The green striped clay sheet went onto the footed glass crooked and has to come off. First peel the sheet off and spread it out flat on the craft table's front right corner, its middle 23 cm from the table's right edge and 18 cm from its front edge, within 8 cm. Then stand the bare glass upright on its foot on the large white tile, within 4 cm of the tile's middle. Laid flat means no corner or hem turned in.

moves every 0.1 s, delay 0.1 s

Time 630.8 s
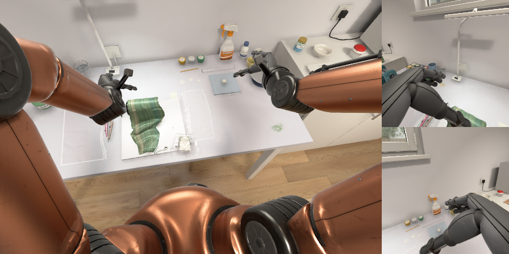C560 R541596360440557557563490577081t513490603i518589604m503590605r489590602e568521263 L442618363530568567587509452080t513510603i518411604m503411605r489410602e448526278

hold
Rm500499500
Ri498500500m500484499r500491501
Ri496500500m500463488r500464495
Ri496500500m501453468r502446473
Ri497500500m502465463r502457456
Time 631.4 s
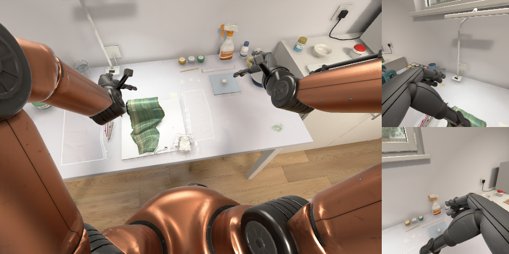C560 R541596360440557557563490577068t513490603i514589604m504552592r489553596e568521263 L441618363530568567587509452080t513510603i518411604m503411605r489410602e448526278

Rr502481461
Rr501497479
Rm500499494
Rt500501500i500499500r500500497
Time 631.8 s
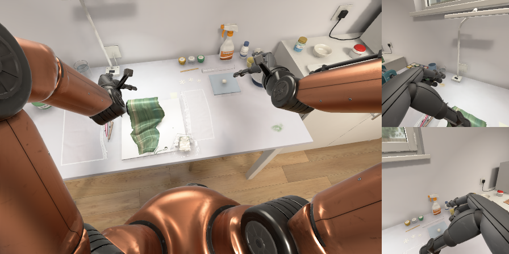C560 R541596360440557557563490577060t513489603i513589604m505536566r492533557e568521263 L441618363530568567587509452080t513510603i518411604m503411605r489410602e448526278

R495502501500499499500t500504501i500497501m500500497 L497499498
R487506504500498498500t500510503i500491503m500500498r500500498 L493499496
R476512508500496496500t500508502i500492502 L486499493
R466518511500495494500t500503501i500498501r500500501 L478498489
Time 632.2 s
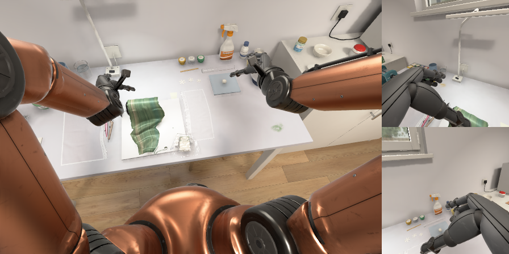C560 R535599362440558555560488579049t513497605i513581606m505536562r492533555e566521269 L438618361530568567587509452080t513510603i518411604m503411605r489410602e445526277

R458521513500494492500t500501499i500500499r500500501 L469497485
R454523514499493491500t500509501i500492501m500500499r500501500 L462497481
R452524514499492492500t500500499i500499499m500500501 L457496477
R453524514500493492500t500501495i500498494m500500501 L454496475
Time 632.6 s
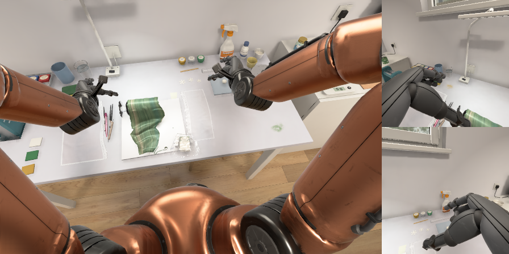C560 R516609368442566548550482585042t513502606i513576606m505536562r492534555e554524286 L423617353530568567587509452080t513510603i518411604m503411605r489410602e434524269

R453524512500493491500t500503489r500500501 L452495475
R453525510500492491500t499502493i499498493 L451495475
R454527505500492491500t499503493i499497494 L453495475
R455530500500491491500t500505493i500495493 L456496477
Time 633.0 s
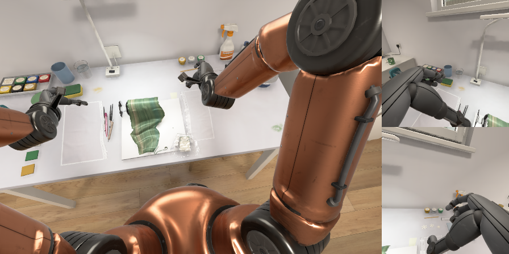C560 R496621372447574541537476590038t512504597i512574598m505536563r492534556e538531300 L402615342530568567587508452080t513510603i518411604m503411605r489410602e423524258

R457531494500491490500i500496494 L462496480
R459532488499492490500t500504496i500496496 L468497484
R462533481499492490500t500505499i500496498 L476498488
R466533476500491491500i500499500 L485499492
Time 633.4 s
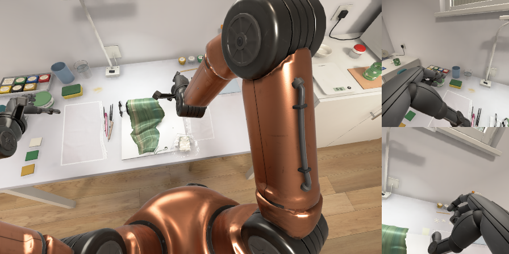C560 R477636367454582534521473594029t513510591i513569592m505536563r492534556e521539306 L387614335530568567587508452080t513510603i518411604m503411605r489410602e419525253

R470533471500491491500t500507499i501493498m500500498r500500498 L493498496
R473532467500492491500t500502500i500497500m501500500r500499500e461517496 L498499498
R476532464500492491500t501505499i501494499m500500499r500500499
R478532462500493491500t501498500i500501500m500500501r500500501
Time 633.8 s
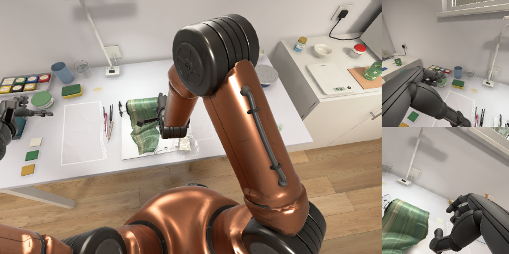C560 R466649355460587529507471596022t513515591i513564591m505536562r492534555e508545306 L385613334530568567587508452080t513510603i518411604m503411605r489410602e419525252

R479532462499493492500t500498500i500501500
R479532462499493492500
R480535466498494490500
R479538472496495489500
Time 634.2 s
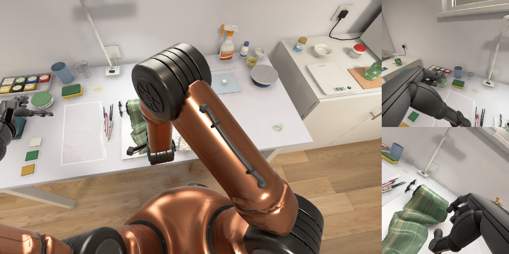C560 R456666337471593523491473596024t513514590i513565591m505536562r492534556e489557300 L385613334530568567587508452080t513510603i518411604m503411605r489410602e419525252

R480539481495496488500
R482540489494497488500
R485539497492499488500
R487536503492501488500
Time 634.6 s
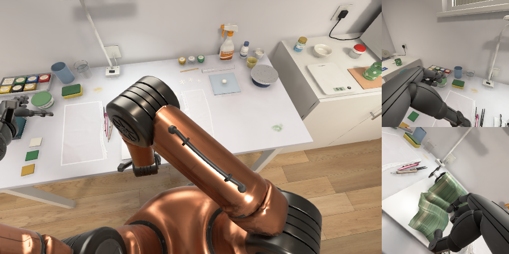C560 R449684331488598513483485597024t513514590i513565591m505536562r492534556e478570296 L385613334530568567587508452080t513510603i518411604m503411605r489410602e419525252

R489529505493501491500
R492521504495500494500
R496511503497500496500
R499504501
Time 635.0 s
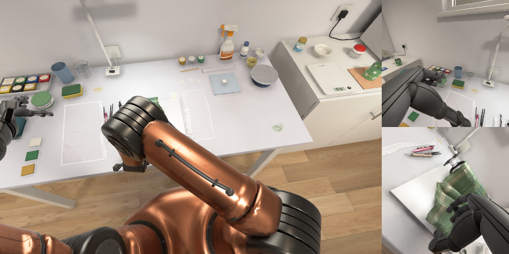C560 R445694333499600505483495598024t513514590i513565591m505536562r492534556e474578294 L385613334530568567587508452080t513510603i518411604m503411605r489410602e419525252

R500500500
hold
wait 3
R502501502
R503503503
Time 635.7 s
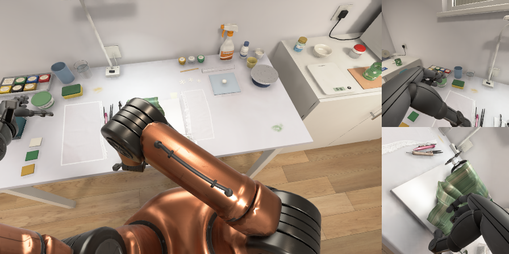C560 R445694333499600505483495598024t513514590i513565591m505536562r492534556e474578294 L385613334530568567587508452080t513510603i518411604m503411605r489410602e419525252

R504504503
R504504502
R503503502
R503503502
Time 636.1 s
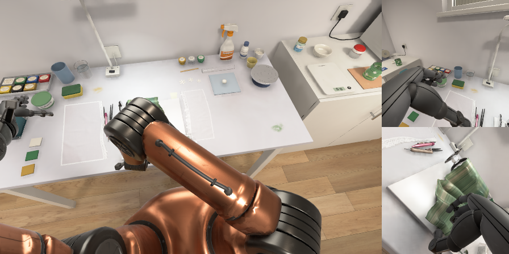C560 R447696334499600505483495598024t513514590i513565591m505536562r492534556e474579295 L385613334530568567587508452080t513510603i518411604m503411605r489410602e419525252

R503504503
R503505503
R502504503
R502503503
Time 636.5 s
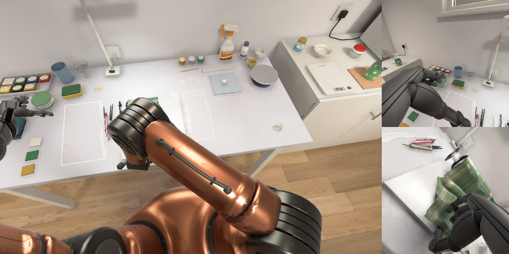C560 R448698335499600505483495598024t513514590i513565591m505536562r492534556e475581297 L385613334530568567587508452080t513510603i518411604m503411605r489410602e419525252

R502504503
R503504503
R503504503
R503504503
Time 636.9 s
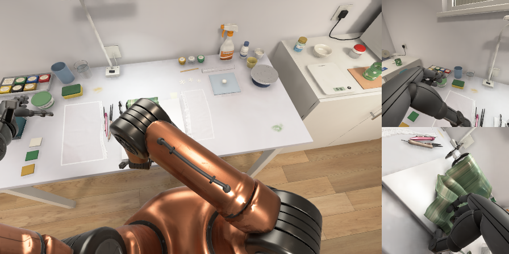C560 R449699337499600505483495598024t513514590i513565591m505536562r492534556e475583298 L385613334530568567587508452080t513510603i518411604m503411605r489410602e419525252

R503504503
R500499499
Ri499501501
hold
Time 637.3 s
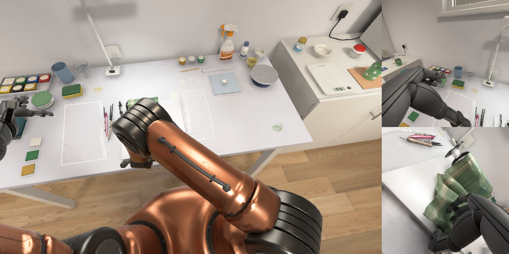C560 R449699337499600505483495598024t513514590i513565591m505536562r492534556e475583298 L385613334530568567587508452080t513510603i518411604m503411605r489410602e419525253

hold
Ri500501500
hold
hold
R501501500
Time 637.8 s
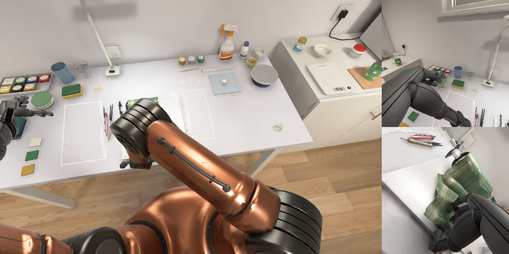C560 R449700337499600505483495598024t513514590i513565592m505536562r492534556e475583298 L385613334530568567587508452080t513510603i518411604m503411605r489410602e419525253

Rt501505500i501495500
Rt501504500
Rt501504500
Ri500495500
Ri500495500
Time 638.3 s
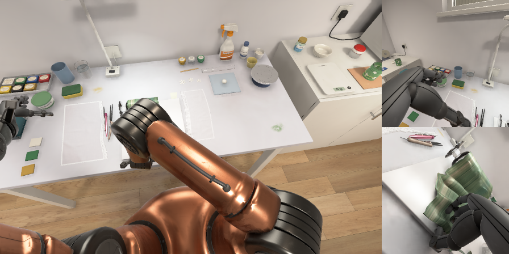C560 R449700337499600505483495598018t514518590i514560592m505536562r492534556e475583298 L385613334530568567587508452080t513510603i518411604m503411605r489410602e419525252

Rt500502500i500495500
Rt500503500i501494499
Rt500504500i500498499
Ri500499499
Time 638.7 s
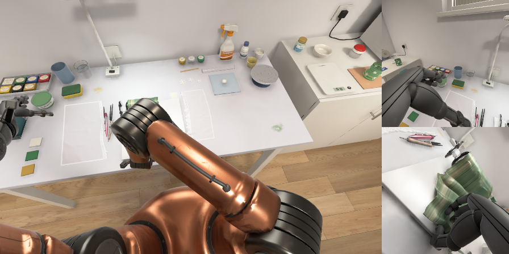C560 R449700337499600505483495598014t514521590i514558592m505536562r492534556e475583298 L385613334530568567587508452080t513510603i518411604m503411605r489410602e419525252

Rt500503500
Rt500503500
R500501500
Rt500501499i500497499r500500499
Rt501504499i501493498m500500498r500500497
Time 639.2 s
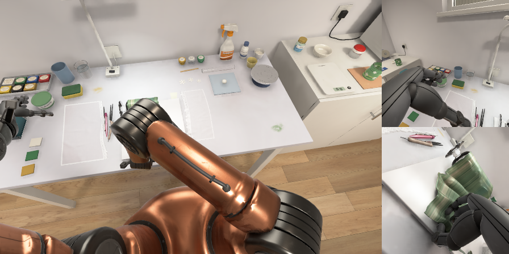C560 R449700337499600505483495598010t514524590i514558591m505536562r492534556e475583298 L385613334530568567587508452080t513510603i518411604m503411605r489410602e419525253

Rt501507497i502490496m500500497
R500500499t501507497i502490496
Rt501506498i501493498m500500497r500500498
R499500500t501505499i501495499m500500497r500500498
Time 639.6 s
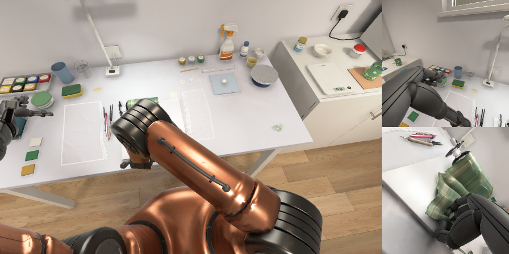C560 R449700337499600505483495598000t515530587i516550589m505536559r492534553e475583298 L385613334530568567587508452080t513510603i518411604m503411605r489410602e419525252

Ri501495499r500500498
R500501499t500504499i501494498m500500497r500500498
Rt500504499i501493498r500500498
Rt500505499i501493498m500500498r500500498
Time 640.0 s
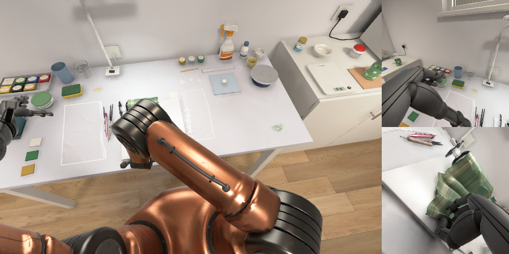C560 R449700337499600505483495598000t515534587i516548590m505536556r492534550e475584298 L385613334530568567587508452080t513510603i518411604m503411605r489410602e419525252

Ri501493498m500500498r500501498
Rt500505498i501492497m500501498
R500502498r500501499
R500502498m500501499r500501499
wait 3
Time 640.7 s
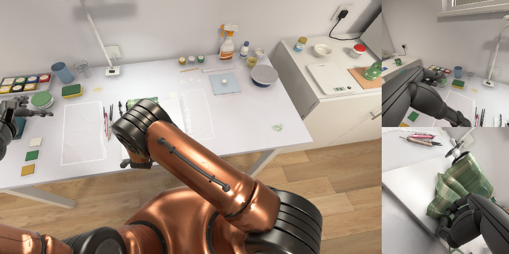C560 R449700337499600505483494598000t515535588i516547590m505538553r492536547e475584298 L385613334530568567587508452080t513510603i518411604m503411605r489410602e419525252

hold
hold
L503506506500503500500
L506514514500507501500
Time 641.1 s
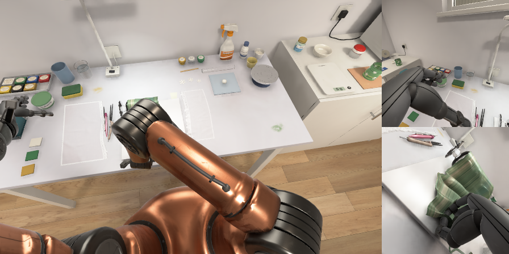C559 R449700338499600505483494598000t515535588i516547590m505538553r492536547e475584298 L386614335531568566586508450080t513510603i518411604m503411605r489410602e418525254

Rt501505498i502492496 L510524523500511502500
L513530529500515502500
L515535533500517502500
Rt500505498 L516537536500518502500
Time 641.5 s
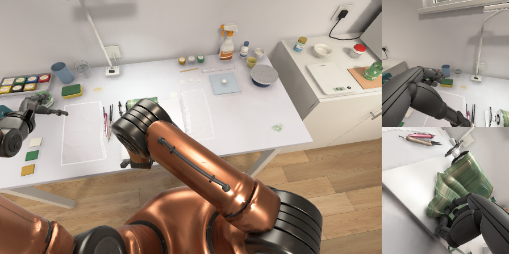C560 R449700338499600505484494599000t516535588i517547590m505538553r492536547e475584298 L390625345541569559576510436080t513510603i518411604m503411605r489410602e415531267

L516538537500519502500
L516538536500519502500
L516538536500518502500
L517538536500518502500e499544536
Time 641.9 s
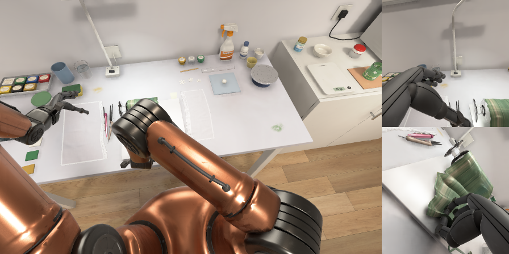C560 R450700338499600505484494599000t516535588i518547590m505538553r492536547e475584298 L399644362556571543551512415080t513510603i518411604m503411605r489410602e410552289

L517538537501518502500
L517538537501518502500
L515538535500517502500
L515536533500515502500
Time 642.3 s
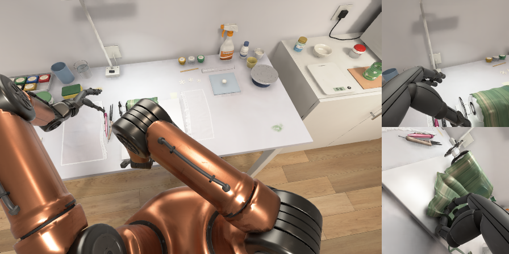C560 R450700338499600505484494599000t516535588i518547590m505538553r492536547e475584298 L407662378564572527525513404080t513510603i518411604m503411605r489410602e411574303

L513532525501511502500
L510527516501508501500
L507522510500505501500
L506520508500502501500
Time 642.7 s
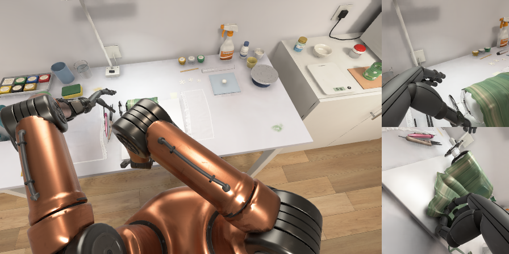C560 R450700338499600505484494599000t516535588i518547590m505538553r492536547e475584298 L412674385566573518511513402080t513510603i518411604m503411605r489410602e414593308

L505520506501501500500
L505521504501501500500
L504519502
L504515501
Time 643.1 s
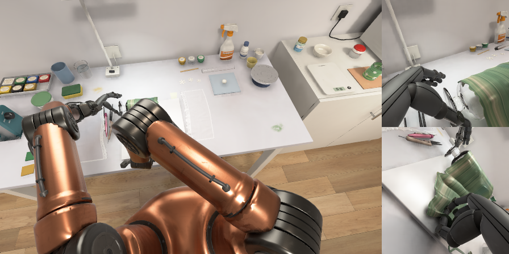C560 R450700338499600505484494599000t516535588i518547590m505538553r492536547e475584298 L415683387566573517510514401080t513510603i518411604m503411605r489410602e415603308

L502508501
hold
hold
L500500499
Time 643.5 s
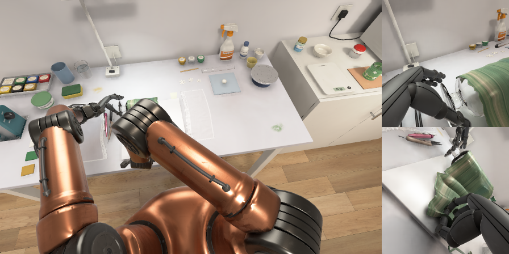C560 R449700338499600505484494599000t516535588i518547590m505538553r492536547e475584298 L415686388566573517510514402080t513510603i518411604m503411605r489410602e415605308

hold
hold
hold
hold
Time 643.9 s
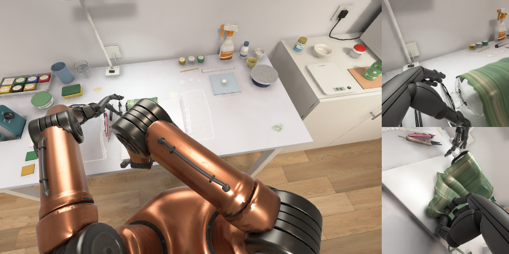C560 R449700338499600505484494599000t516535588i518547590m505538553r492536547e475584298 L415686387566573517510514402080t513510603i518411604m503411605r489410602e415605308

hold
hold
hold
hold
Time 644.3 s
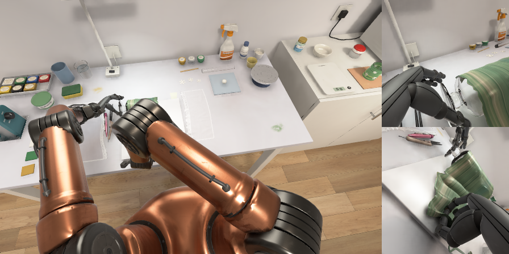C560 R449700338499600505484494599000t516535588i518547590m505538553r492536547e475584298 L415686387566573517510514402080t513510603i518411604m503411605r489410602e415605308

hold
hold
R499493499501501502500t500506497i500490495
R499482500502502504500t500507497
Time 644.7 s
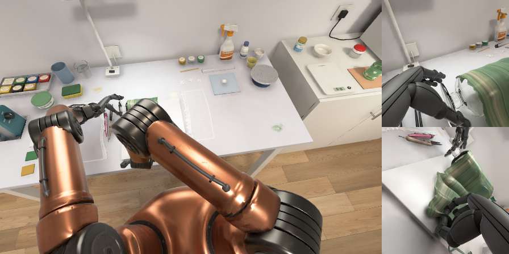C560 R449699337498600506485494599000t516535588i518547591m505538553r492536547e476583298 L415686387566573517510514402080t513510603i518411604m503411605r489410602e415605308

R499472504504503506500i500489494
R500467508505503508500t500508496
R500465515506502508500
R499463523506501507500 L500500500
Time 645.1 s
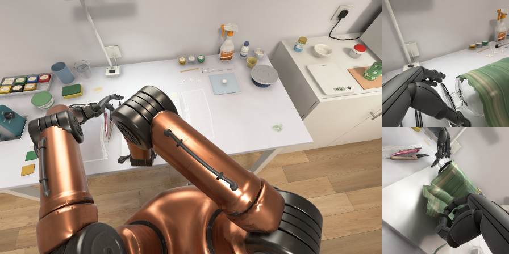C560 R449688340489599512489487599000t516535589i517546591m505538553r492536547e478575299 L415686388566573517510514402080t513510603i518411604m503411605r489410602e415605308

R498463528507500506500
R497463531507499505500
R497463531507499505500
R497462531507499505500
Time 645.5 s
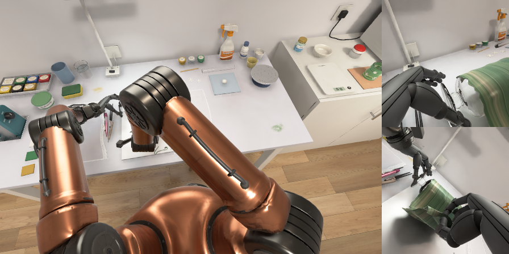C560 R448669355479595523491474596000t516535589i517546591m505538553r492536547e486564302 L415686388566573517510514402080t513510603i518411604m503411605r489410602e415605308

R497462530507499504500
R497461528506499504500
R497460527506499503500
R498459527506500503500
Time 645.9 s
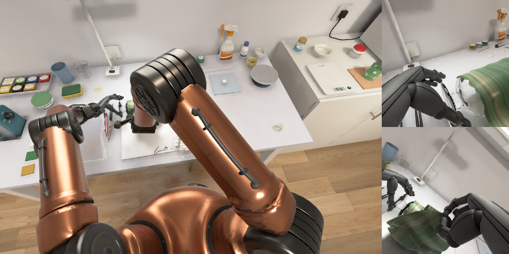C560 R446652368474591532491465593000t516535589i517546591m505538553r492536547e492556302 L415686387566573517510514402080t513510603i518411604m503411605r489410602e415605308

R497460524505500502500
R497462522504499502500
R497463520503499502500
R498464519503500501500
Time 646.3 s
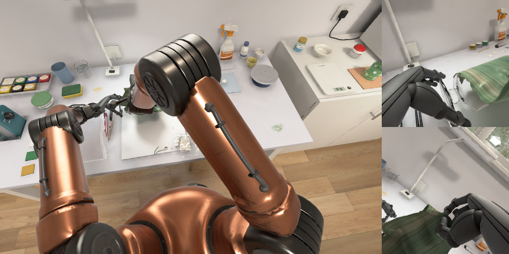C560 R445635378471588537491459591000t516535589i517546591m505538553r492536547e497550301 L415686388566573517510514402080t513510603i518411604m503410605r489410602e415605308

R498466517
R498469516501500500500
R498472516501500500500
R497474516501500500500
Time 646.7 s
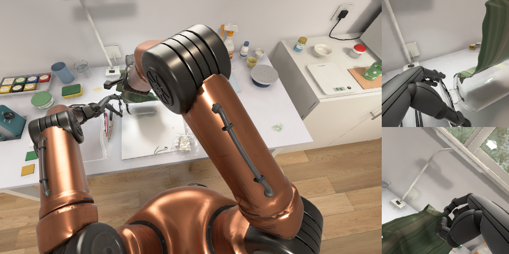C560 R445622386471587539492457590000t516535589i517546591m505538553r492536547e498546299 L415686387566573517510514402080t513510603i518411604m503410605r489410602e415605308

R498475515501500500500
R498474515
R498473513501500500500
R498472510t500509495
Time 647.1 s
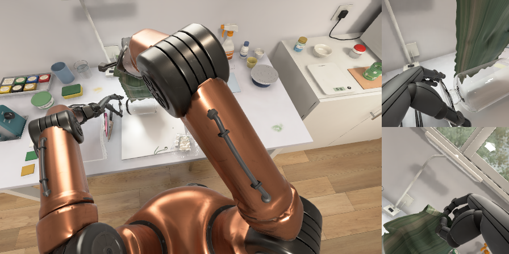C560 R444611393471587540492456589000t516535589i517546591m505538553r492536547e496545296 L415686387566573517510514402080t513510603i518411604m503410605r489410602e415605308

R498471507
R499471505
R499474503501500500500e464515470
R497478501e465519474
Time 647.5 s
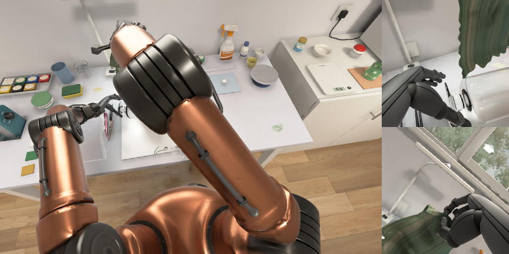C560 R444600396472587540492457590000t516535589i517546591m505538553r492536547e486547287 L415686387566574517510514402080t513511603i518411604m503410605r489410602e415605308

R496485499e483511487
R502495501e496503497
R503499501501500500500e499500500
Re500499500
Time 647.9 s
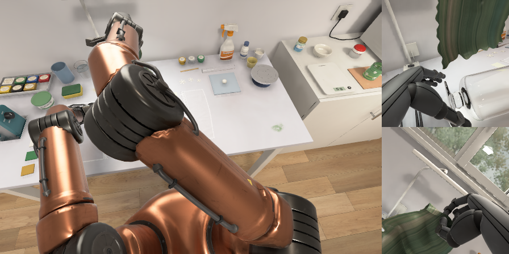C560 R444597396472587540492456589000t516535589i517546591m505538553r492536547e482550284 L415686387566573517510514402080t513511603i518411604m503410605r489410602e415605308

Re500500501
Re500500501
Re500500501
hold
